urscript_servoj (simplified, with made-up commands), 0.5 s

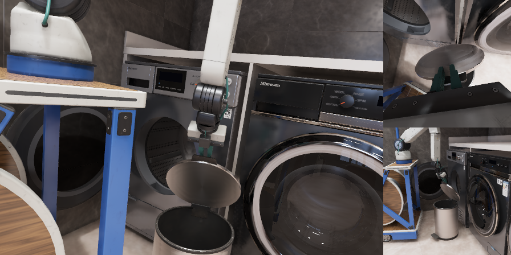R joints 25 52 131 -58 -32 -5, 669 -126 631, 40 30 -87, 61 -80 0, 14. Camera 84 -670 859, 67 72 -17, 74 -66 13
servoj([0.4432, 0.8989, 2.2934, -1.0182, -0.5500, -0.0882])
rq_move(222)

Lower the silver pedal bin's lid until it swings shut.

servoj([0.5025, 0.9411, 2.2993, -1.0075, -0.5697, -0.1705])
